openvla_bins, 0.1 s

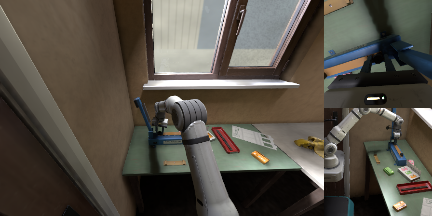R -18 187 832, -4 86 51, -98 -13 15, 35. Camera 688, 0 -86 -51

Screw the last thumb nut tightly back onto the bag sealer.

128 128 128 130 93 108 80
